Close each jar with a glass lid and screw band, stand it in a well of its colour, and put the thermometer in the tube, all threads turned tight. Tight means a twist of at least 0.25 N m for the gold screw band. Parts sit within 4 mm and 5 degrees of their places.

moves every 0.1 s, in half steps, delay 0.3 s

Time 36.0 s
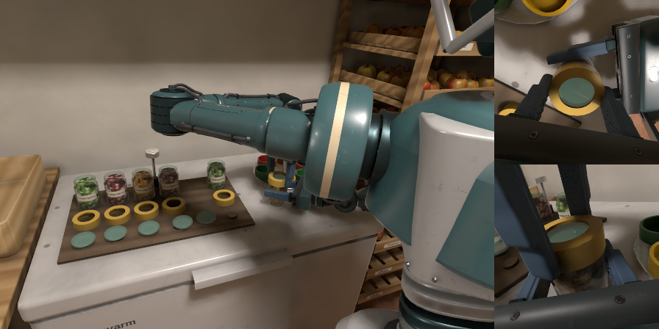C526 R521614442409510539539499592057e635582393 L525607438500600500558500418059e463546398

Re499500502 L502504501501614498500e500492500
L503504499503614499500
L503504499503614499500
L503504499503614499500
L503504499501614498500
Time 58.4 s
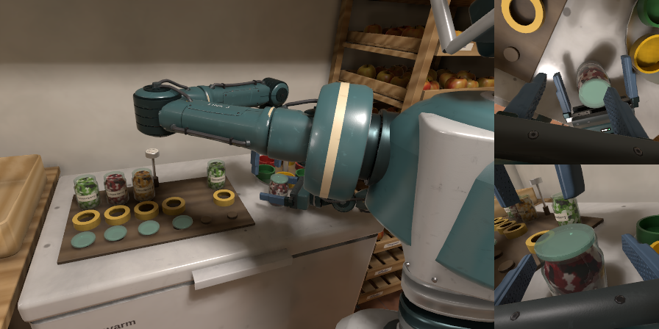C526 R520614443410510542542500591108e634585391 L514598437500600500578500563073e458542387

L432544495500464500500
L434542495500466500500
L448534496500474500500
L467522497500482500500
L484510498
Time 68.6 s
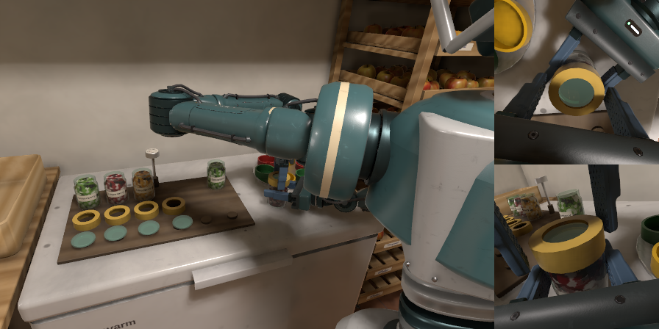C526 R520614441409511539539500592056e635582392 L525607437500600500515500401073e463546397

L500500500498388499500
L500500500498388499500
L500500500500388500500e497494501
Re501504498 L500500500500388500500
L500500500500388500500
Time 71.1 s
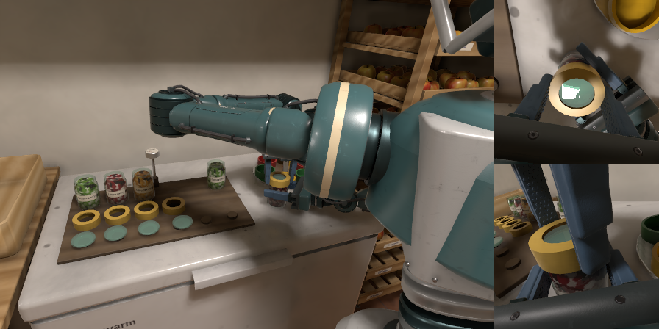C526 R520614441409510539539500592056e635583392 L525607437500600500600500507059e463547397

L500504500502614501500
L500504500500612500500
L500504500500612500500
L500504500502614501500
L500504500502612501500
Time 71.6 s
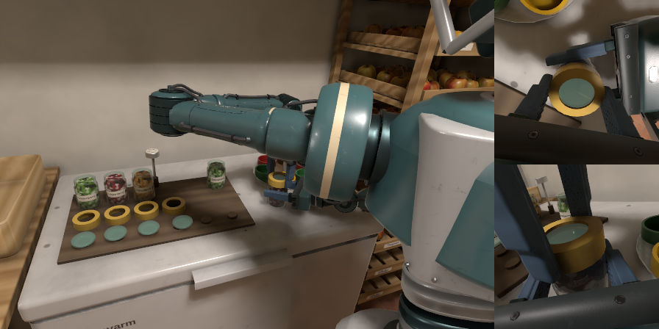C526 R520614441409510539539500592056e635583392 L525607437500600500557500418059e463546397

L500502500500612500500
L500502500500612500500
L501502498502612501500
L501502498502612501500
L500502500500612500500
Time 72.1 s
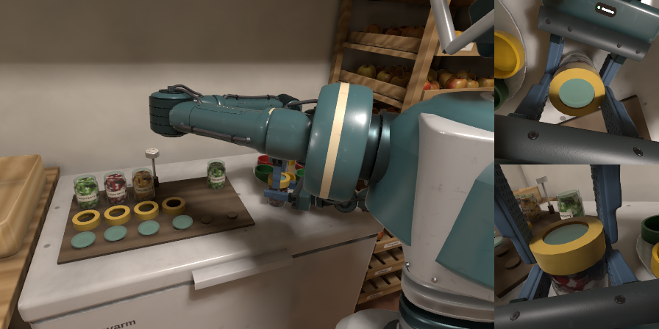C526 R520614441409510539539500592056e636583392 L525607437500600500459500409059e463546397

L500502500500608500500
L501502498500582500500
L501502498500556500500
L501502496500550500500
L501502498500546500500e498494499
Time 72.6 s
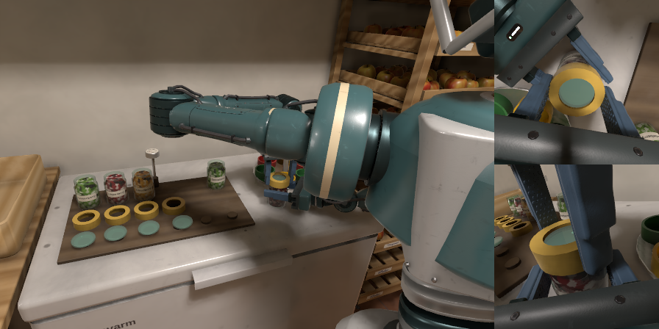C526 R520614441409511539539500592056e635583392 L525608437500600500401500487059e463547397

Re504472518 L501500498500532500500
hold
hold
hold
hold
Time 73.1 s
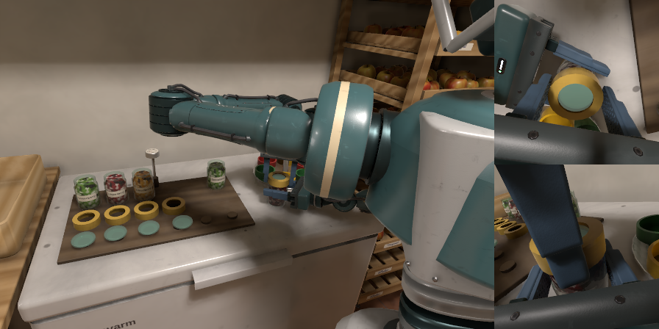C526 R520614442410511542542500591056e635586390 L525608437499600500402499521061e463546397

hold
R500500500500500500500
hold
hold
hold
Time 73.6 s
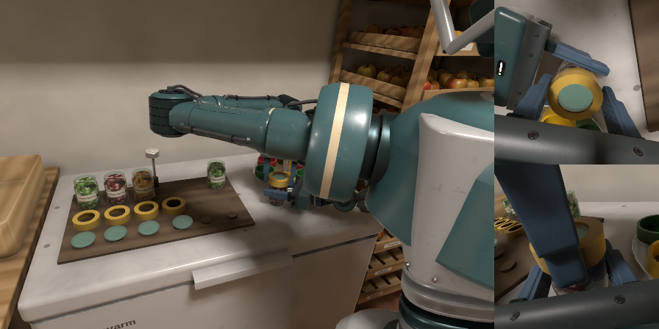C526 R520614443410511542542500591056e635585391 L525608437499600500403499522061e463546397

R499500497500496500512
hold
hold
R498498495500498500500
R499500496500500500540
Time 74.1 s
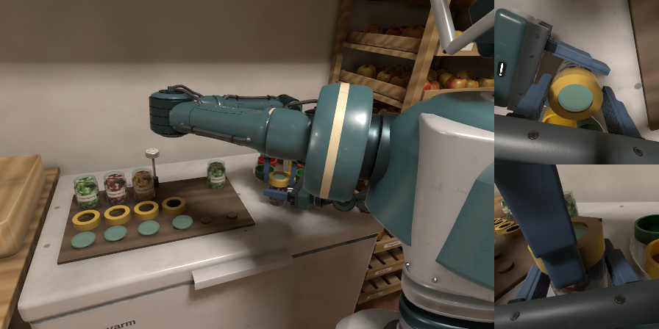C526 R521614443410511543543500590063e635587390 L525608437499600500403499525061e463546397

L500488500
L500472500
L499444502
L501420504
L510414519500494500500
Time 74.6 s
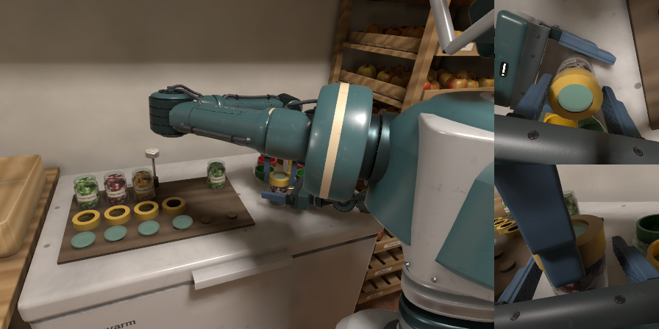C526 R520614443410511542542500591090e635586390 L525606437499600500403499525061e463546397

L522426540500486500500
L535450561500476500500
L546472580500470500500
L549496588500468500500
L549510590503466499500e562506565
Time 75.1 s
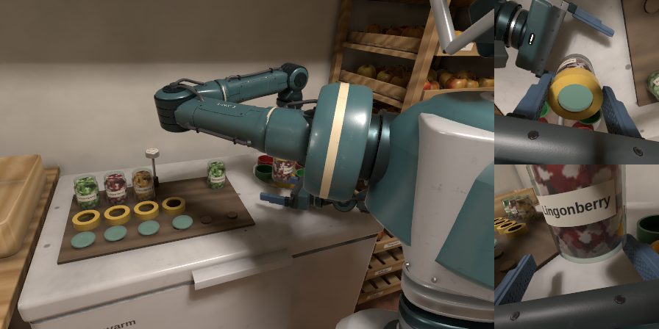C526 R520614442410510542542500591108e635586390 L528587443500600500402500518061e465545402

L549520588503466499500e564504559
L551522588502466501500
L551524588502466501500
L549524590503466499500
L546524584503468499500
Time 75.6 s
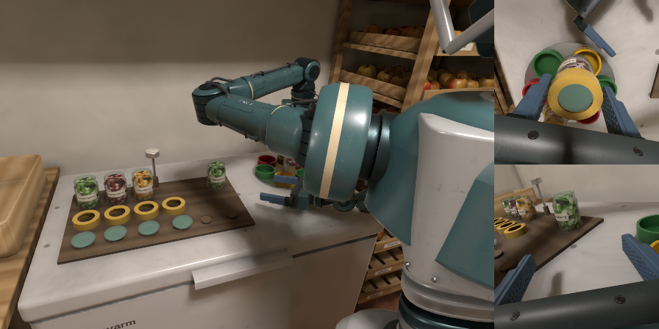C526 R520614442410510542542500591108e635586390 L541589466500600499401500487061e481547420

L543522577502472501500
L534516561502478501500
L523510542502484501500
L511504523
L503500510503496499500
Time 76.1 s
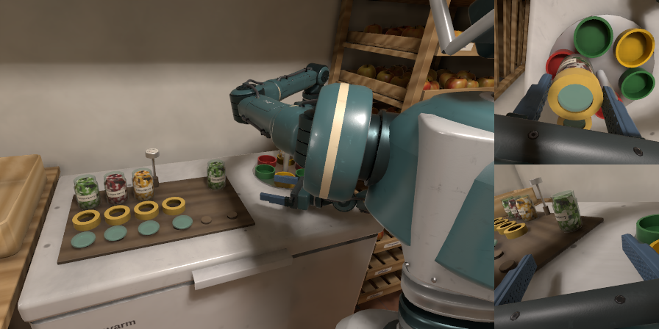C526 R520614443410510542542500591108e635586390 L553595488500600499408499460061e502550433

hold
L498498499500500500500
hold
hold
L503512497
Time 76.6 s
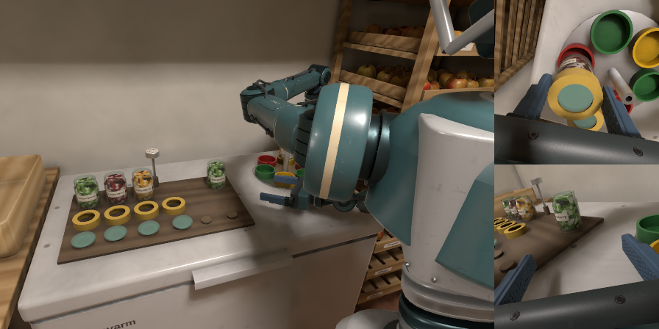C526 R520614442410510542542500591108e635586390 L555596493500600500411500454061e508550435

L506524496
L504530495
L501530496
L501528498e500506500
L500520500e500502500
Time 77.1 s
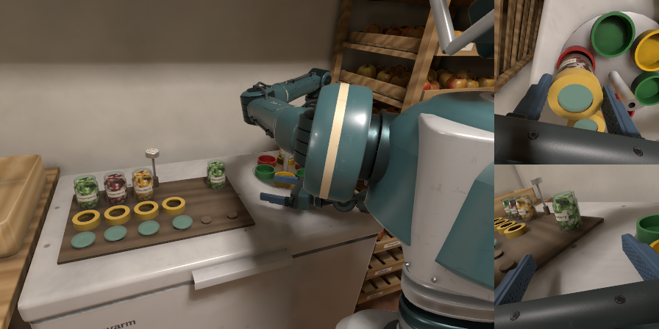C526 R520614443410510542542500591108e635586390 L556599492500600500411500455061e508551435

L500512500e500502500
L500510500
hold
L500502500500500500511
hold
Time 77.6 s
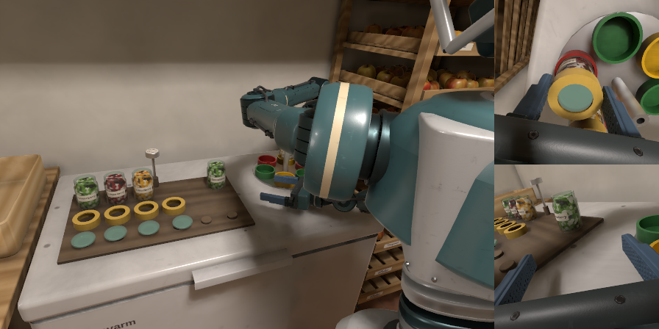C526 R520614443410510542542500591108e635586390 L556606492500600500411500455061e508553435

hold
hold
L498496499
L498480499
L496460499
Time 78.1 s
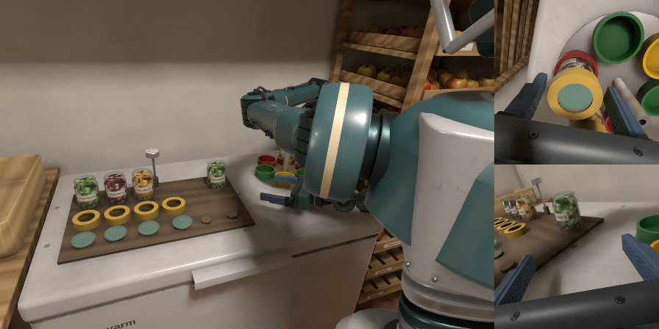C526 R520614442410510542542500591108e635586390 L556606492500600500411500455072e508554435

L480438491500496500500
L457426483500494500497
L432436471500490500500
L415454465500486500500
L401476461498484499500
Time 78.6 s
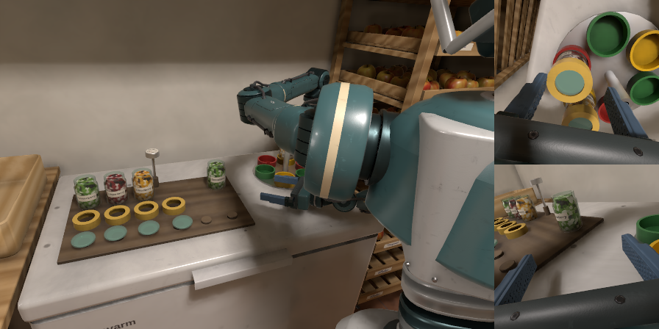C526 R520614442410510542542500591108e635586390 L553596491500600500412500453071e506551434

L398490457498484499500
L398498457497486501500e419492441
L398500459499486502500
L398502459500484500500
L398504457500484500500
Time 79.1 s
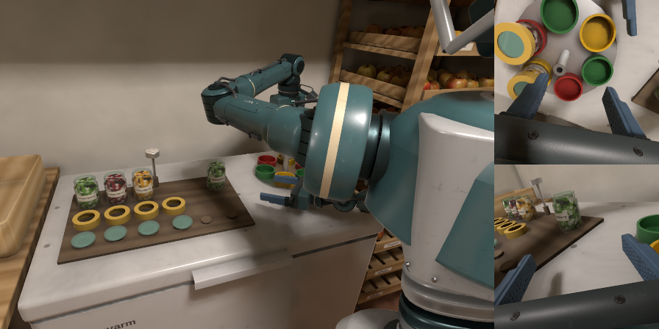C526 R520614442410510542542500591108e635586390 L529587480500600500419500442069e486548424

L398502457498484499500
L398502457498484499500
L398502459499484502500
L400502460499486502500
L398502459500484500500
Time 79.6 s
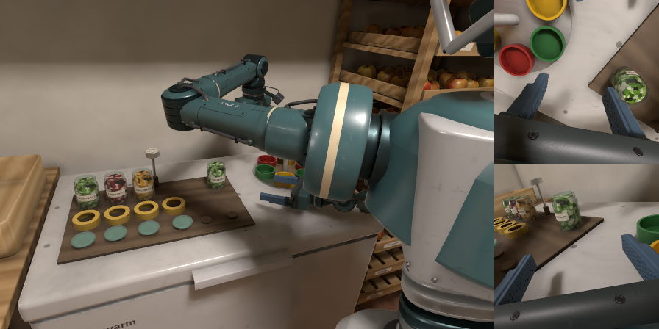C526 R520614442410510542542500591108e635586390 L502588468500600500428500431069e468545406

L397502457500484500500
L398502457500484500500
L398502459500484500500
L400502460497484501500e487496448
L396502459497484501500
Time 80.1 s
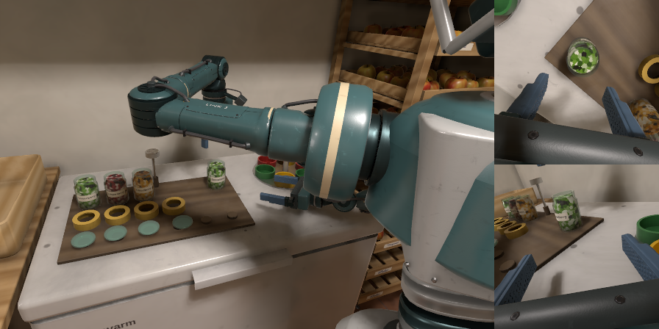C526 R520614442410510542542500591108e635586390 L474588456500600500439500421069e458541386

L398502459500486500500
L398502457500486500500
L398502459499484502500
L398502459499484502500
L398504459500484500500
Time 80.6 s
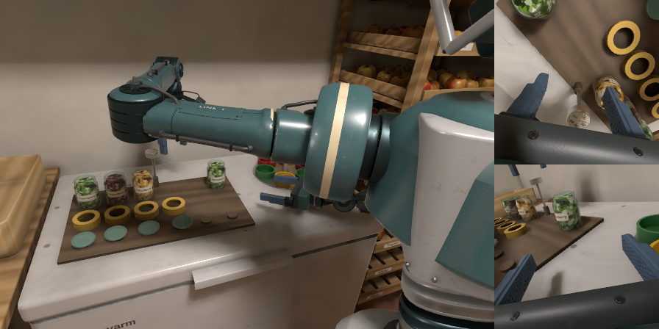C526 R520614442410510542542500591108e635586390 L447589445501600500451500413069e455539372

L400506458500484500500
L407518463499486502500
L423532471501488503500
L452538481
L477534492499496502500
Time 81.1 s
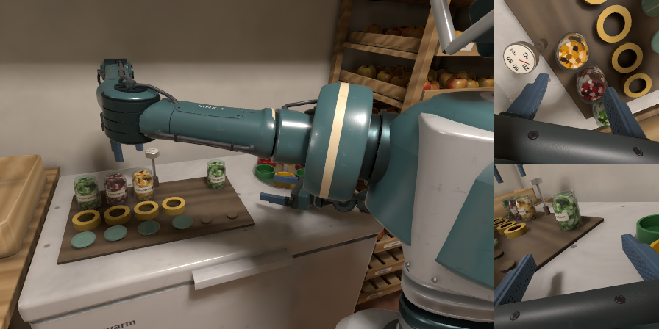C526 R520614442410510542542500591108e635586390 L420590433501600500464500407069e454538367

L494520498
L500506500500500500500
hold
hold
L503516497
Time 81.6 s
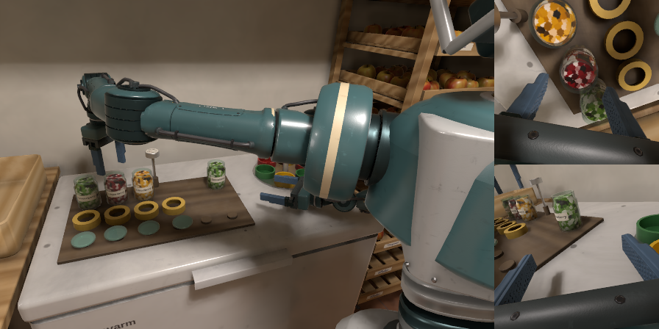C526 R520614443410510542542500591108e635586390 L411598429500600500469500405069e454538369

L505534493
L504542495
L501540498
L502536501
L500530500
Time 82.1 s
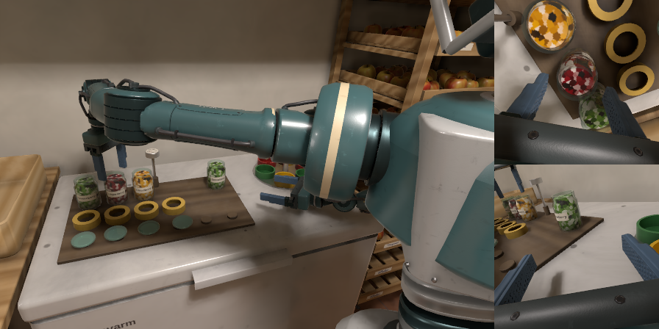C526 R520614442410510542542500591108e635586390 L411602428500600500469500405069e454539368

L500520500
L500512500
L500506500
hold
hold
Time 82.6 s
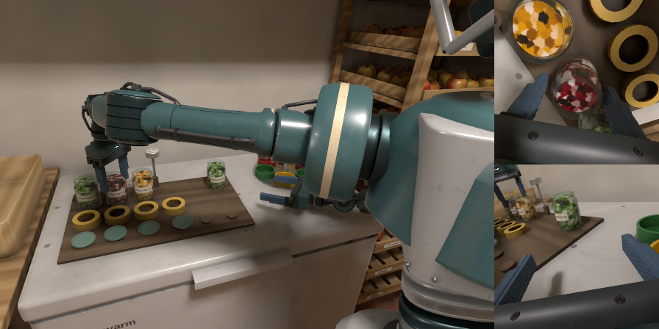C526 R520614442410510542542500591108e635586390 L411610428500600500469500405069e454540369

L500500500500500500460
L500500500500500500460
L500500500500500500460
L500500500500500500460
L500498500500500500490
L500482500500500500490
